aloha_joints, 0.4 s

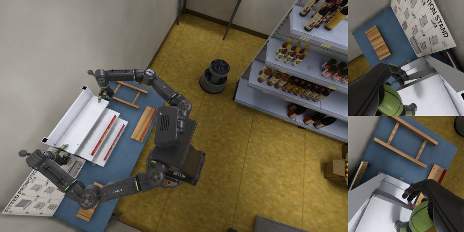R joints 93 25 -77 63 92 -97 140, 599 -117 367, 14 70 -70, -15 -68 -72, 50, tips 15 14 124, 24 79 126, 6 79 125, -10 40 66, -21 39 60. L joints 95 41 -74 60 93 -102 121, 593 274 399, 14 -73 -66, 11 -66 75, 53, tips 15 -16 124, 24 -88 126, 6 -82 125, -10 -40 66, -21 -39 60. Torso joints 453. Base. Camera -3 243 1394, 8 -40 -91, -93 -37 8
[1.657, 0.719, -1.300, 1.041, 1.631, -1.776, 2.110, 0.56, 0.015, -0.016, 0.124, 0.024, -0.088, 0.126, 0.006, -0.082, 0.125, -0.010, -0.040, 0.066, -0.021, -0.039, 0.060, 1.622, 0.442, -1.347, 1.103, 1.608, -1.698, 2.451, 0.52, 0.015, 0.014, 0.124, 0.024, 0.079, 0.126, 0.006, 0.079, 0.125, -0.010, 0.040, 0.066, -0.021, 0.039, 0.060, 0.453, 0.000, 0.000, 0.000]

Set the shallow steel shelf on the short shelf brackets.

[1.632, 0.731, -1.294, 1.114, 1.625, -1.739, 2.159, 0.47, 0.015, -0.014, 0.124, 0.023, -0.079, 0.126, 0.007, -0.080, 0.126, -0.010, -0.040, 0.066, -0.021, -0.039, 0.059, 1.636, 0.438, -1.337, 1.131, 1.604, -1.698, 2.481, 0.52, 0.015, 0.014, 0.124, 0.023, 0.078, 0.125, 0.006, 0.079, 0.125, -0.010, 0.040, 0.065, -0.021, 0.039, 0.060, 0.453, 0.000, 0.000, 0.001]
